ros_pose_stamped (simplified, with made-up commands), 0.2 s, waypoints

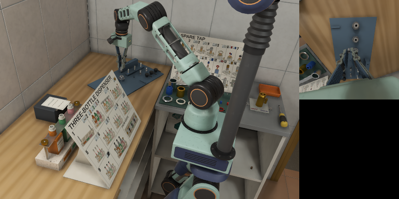R 534 -360 995, 1 -1 -100, 99 -12 1, 11. Base. Camera -11 902 1722, 23 -79 -57, -95 -32 7
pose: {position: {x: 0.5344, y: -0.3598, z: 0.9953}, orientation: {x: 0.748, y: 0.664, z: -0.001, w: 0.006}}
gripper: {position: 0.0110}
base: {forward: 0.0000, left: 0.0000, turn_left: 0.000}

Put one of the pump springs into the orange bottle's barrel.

pose: {position: {x: 0.5455, y: -0.3045, z: 1.0153}, orientation: {x: 0.748, y: 0.664, z: 0.000, w: 0.001}}
gripper: {position: 0.0001}
